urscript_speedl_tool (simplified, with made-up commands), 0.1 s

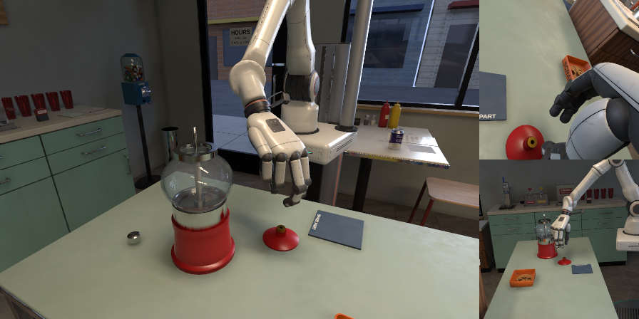R 102 311 554, 1 100 -2, 49 -2 -87, 42, tips 21 35 177, 33 98 178, 9 98 178, -14 57 94, -30 55 85. Base. Camera 450, 0 38 93, 100 1 0

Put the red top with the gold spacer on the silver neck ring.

speedl(in_tool([-0.002, -0.003, 0.187, 0.00, 0.00, 0.00]), a=5)
rq_move(177)
set_thumb([0.000, 0.000, 0.000])
set_index([0.000, 0.000, 0.000])
set_middle([0.000, 0.000, 0.000])
set_ring([0.000, 0.000, 0.000])
set_little([0.000, 0.000, 0.000])
set_base([0.000, 0.000, 0.00])
